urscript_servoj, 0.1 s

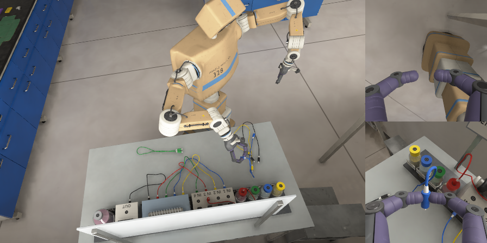R joints 110 64 -119 128 -52 -40 -129, 469 -358 243, 71 -3 -70, 1 -100 5, 6, tips 0 -12 129, 0 10 130. L joints 113 39 -126 111 -65 16 -98, 337 294 172, -13 -3 -99, 24 -97 0, 21, tips 0 19 130, 0 -19 131. Torso joints 569. Base. Camera 607 -859 1312, -41 38 -83, 77 64 -9
servoj([1.9266, 1.1187, -2.0738, 2.2319, -0.9141, -0.6963, -2.2467]) # right
rq_move(243) # right
set_thumb([0.000, -0.012, 0.129]) # right
set_index([0.000, 0.010, 0.130]) # right
servoj([1.9692, 0.6856, -2.2054, 1.9370, -1.1302, 0.2783, -1.7143]) # left
rq_move(212) # left
set_thumb([0.000, 0.019, 0.130]) # left
set_index([0.000, -0.019, 0.131]) # left
set_torso([0.569])
set_base([0.000, 0.000, 0.0000])

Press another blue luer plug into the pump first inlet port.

servoj([1.7728, 1.1197, -2.1241, 2.2499, -0.7778, -1.1000, -2.2217]) # right
rq_move(255) # right
set_thumb([0.000, 0.006, 0.116]) # right
set_index([0.000, -0.018, 0.107]) # right
servoj([1.9688, 0.6850, -2.2056, 1.9359, -1.1303, 0.2789, -1.7148]) # left
rq_move(211) # left
set_thumb([0.000, 0.020, 0.130]) # left
